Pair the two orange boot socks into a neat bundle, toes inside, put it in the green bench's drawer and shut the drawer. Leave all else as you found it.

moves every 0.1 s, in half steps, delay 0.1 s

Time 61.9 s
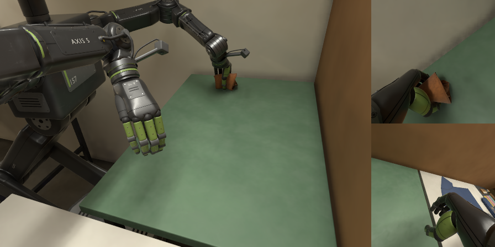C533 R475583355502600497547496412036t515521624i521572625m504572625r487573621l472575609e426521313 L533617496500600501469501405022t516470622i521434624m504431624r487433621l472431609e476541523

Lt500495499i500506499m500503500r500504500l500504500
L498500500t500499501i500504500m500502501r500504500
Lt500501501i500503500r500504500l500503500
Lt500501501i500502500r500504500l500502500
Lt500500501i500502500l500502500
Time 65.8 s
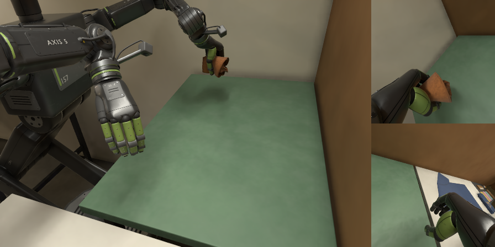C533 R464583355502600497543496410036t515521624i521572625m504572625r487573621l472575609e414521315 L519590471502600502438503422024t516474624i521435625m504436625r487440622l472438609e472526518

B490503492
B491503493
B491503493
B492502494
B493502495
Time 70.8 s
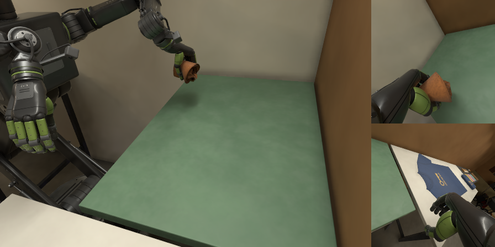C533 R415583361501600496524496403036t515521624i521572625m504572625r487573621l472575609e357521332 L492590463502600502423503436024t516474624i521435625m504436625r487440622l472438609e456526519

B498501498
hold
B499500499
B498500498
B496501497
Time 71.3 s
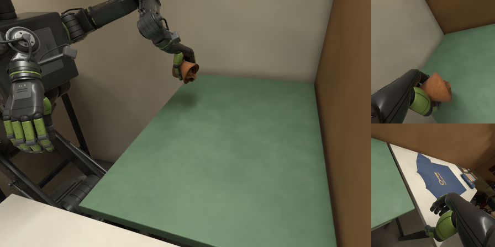C533 R414583361501600496524496403036t515521624i521572625m504572625r487573621l472575609e355521333 L492590463502600502423503437024t516474624i521435625m504436625r487440622l472438609e455526519

B494502496
B493502494
B492503493
B491503493
B490503492
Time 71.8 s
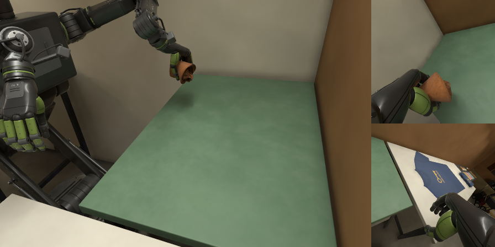C533 R409583362501600496522496402036t515521624i521572625m504572625r487573621l472575609e351521335 L489589462502600502421503438024t516474624i521435625m504436625r487440622l472438609e454526519

B490503492
B491503492
B491502493
B492502493
B493502494
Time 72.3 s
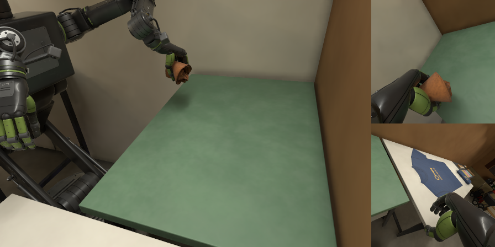C533 R402583364501600496519496402036t515521624i521572625m504572625r487573621l472575609e343521339 L485590462502600502420503440024t516474624i521435625m504436625r487440622l472438609e452526520

B494502495
B495501497
hold
hold
hold
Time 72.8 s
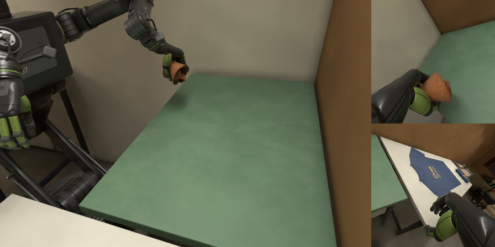C533 R399583365501600496518496402036t515521624i521572625m504572625r487573621l472575609e339521341 L483589462502600502419503441024t516474624i521435625m504436625r487440622l472438609e450526520

hold
hold
hold
R498498502
R502500502500498500500
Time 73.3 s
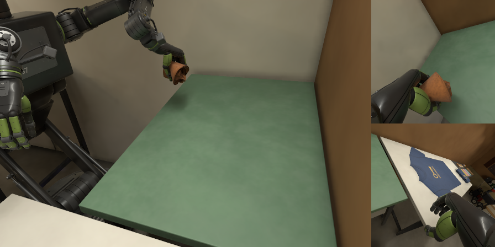C533 R399583365501600496518496402036t515521624i521572625m504572625r487573621l472575609e339521340 L483590462502600502419503441024t516474624i521435625m504436625r487440622l472438609e450526520

R506504504500496498500
R513510507500492498500
R519516511500486496500e512520495
R527520514500482494500e516530493
R531524518502480494500e518534495
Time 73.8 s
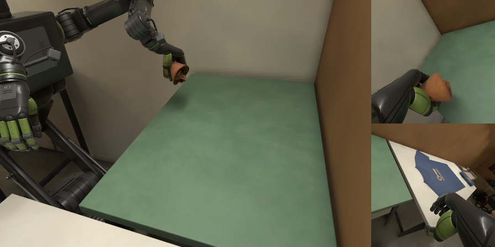C533 R403586366503600496525496403036t515521624i521572625m504572625r487573621l472575609e341523340 L483590462502600502419503441024t516474624i521435625m504436625r487440622l472438609e450526520

R538528523501476492500e520536495
R540532529501472490500e520542495
R543534535501468488500e520550495
R545538541501464486500e520556497
R545538547501462486500e520562497
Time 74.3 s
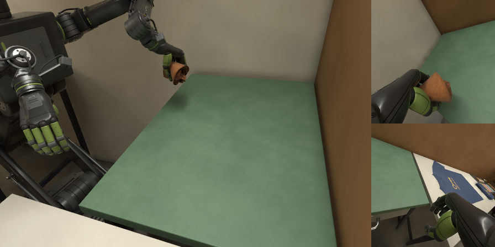C533 R414595374512599499548494413036t515521624i521572625m504572625r487573621l472575609e346534339 L483590462502600502419503441024t516474624i521435625m504436625r487440622l472438609e450526520

R544538553501462484500e520570501
R542536557501462480500e514576501 Le500500500
R538534564500460478500e508580503
R535528568500460476500e505584508
R529524568498460474500e499588512
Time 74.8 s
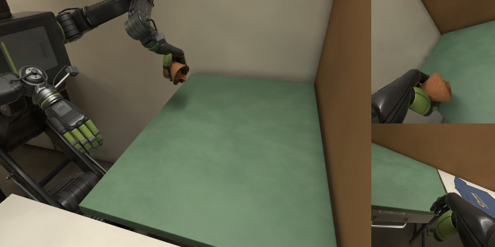C533 R426605389526596506574484435036t515521624i521572625m504572625r487573621l472575609e351552339 L483590462502600502419503441024t516474624i521435625m504436625r487440622l472438609e450526520

R523520569498462472500e491586513
R517516567496466472500e487588517
R512510563496470470500e481588521 L498498500
R506506560494472468500e474586524
R500504552492476468500e468582526
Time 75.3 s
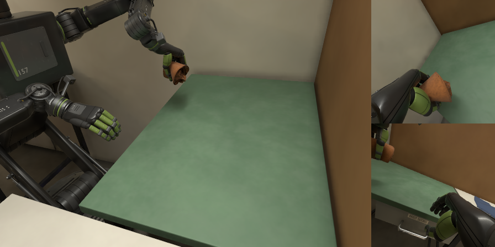C533 R433609407546588514584462462036t515521624i521572625m504572625r487573621l472575609e349575343 L483590462502600502419503441024t516474624i521435625m504436625r487440622l472438609e450526520

R493500549490478471500e462578529
R489496543490482471500e460572531
R486496535488486471500e456564531
R484496529486490473500e456558533
R482494523484492477500e456552533
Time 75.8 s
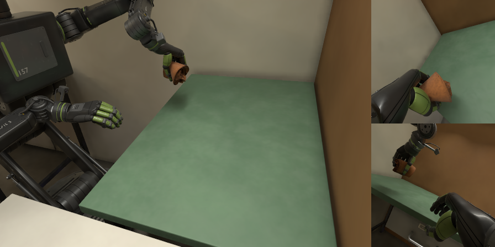C533 R431609418565575515576438482036t515521624i521572625m504572625r487573621l472575609e340595351 L483590462502600502419503441024t516474624i521435625m504436625r487440622l472438609e450526520

R481494519485494479500e456546533
R481496515485496481500e456540531
R481498513485498483500e460534529
R481498509487500485500e464528527
R482496507489500487500e467522522
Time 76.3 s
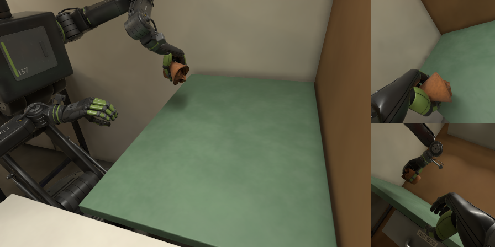C533 R427608423577564508564424495036t515521624i521572625m504572625r487573621l472575609e328607359 L483590462502600502419503441024t516474624i521435625m504436625r487440622l472438609e450526520

R486498507489500489500e473516518
R488498505491500493500e479512515
R490498505494500494500e485508511
Re490506507
hold
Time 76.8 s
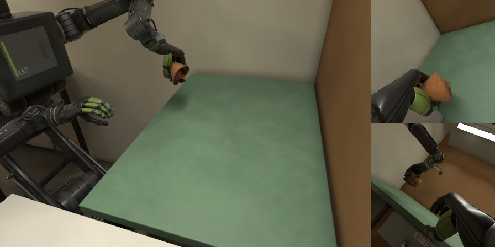C533 R424607424581558503558419502036t515521624i521572625m504572625r487573621l472575609e322611364 L483590462502600502419503441024t516474624i521435625m504436625r487440622l472438609e450526520

hold
R498498500
hold
R496498500498500500500
R496498498
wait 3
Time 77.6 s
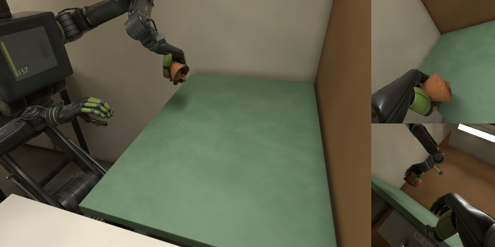C533 R424607424581558502558419502036t515521624i521572625m504572625r487573621l472575609e321611364 L483590462502600502419503441024t516474624i521435625m504436625r487440622l472438609e450526520

R504530496500510500500 L493498488500512500500
R511562489502522500500 L488500475500524500500
R517586485502530498500e488540561 L484500467500532500500
R519594483500534498500e499538566 L483498463500536498500
R523596482500536500500e509536568 L483498461500538498500
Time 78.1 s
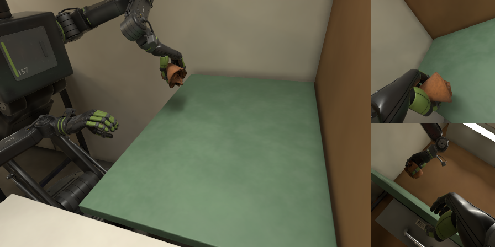C533 R427621420581558489557418492036t515521624i521572625m504572625r487573621l472575609e319616372 L481590456503600502410503457024t516474624i521435625m504436625r487440622l472438609e451526519

R527586482500534500500e518532565 L483500461500538500500
R529566484500522500500e525520544 L483500463500538500500
R531546486500510500500 L481500463500538500500
R537532483 L481500461500538500500
R539524485 L483500461500536500500
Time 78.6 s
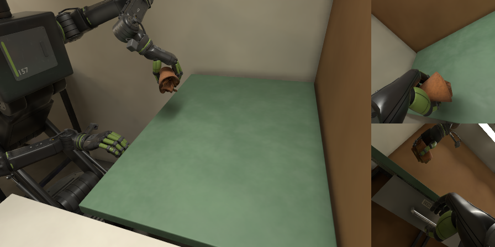C533 R435640415577558473554418481036t515521624i521572625m504572625r487573621l472575609e324623385 L477591446503600501400503491024t516474624i521435625m504436625r487440622l472438609e451526518

R539522485 L483500463500536500500
R535518488t500504500i500496500m500495500r500495500l500494500 L483500463498538498500e500500500
R520510493 L482500465498538498500
Rt500504500i500496500m500495500r500495500 L482498465500536500500
Rt500504500i500496500m500495500r500495500l501495500 L480500467500536500500
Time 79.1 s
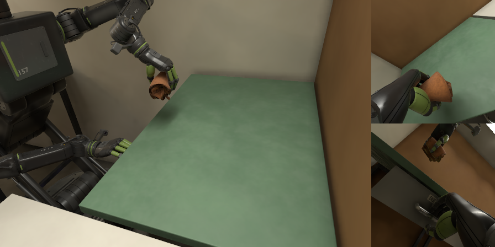C533 R443645412577558473554418481029t515524624i521569625m504568625r487569621l472570609e331623387 L473591436503600499403504525024t516474624i521435625m504436625r487440622l472438609e451526518

Ri500496500m500495500r500495500l501495500 L480500467500538500500
Rt500503500i500496500m500495500r500495500l500495500 L480500471500538500500
Rt500504500i500496500m500495500r500495500l500495500 L480500473498536500500e500502504
Ri500496500m500495500r500495500l500495500 L478502475498536500500e500502504
Rt500504500i500496500m500495500r500495500l500495500 L476502476500536500500e500502502
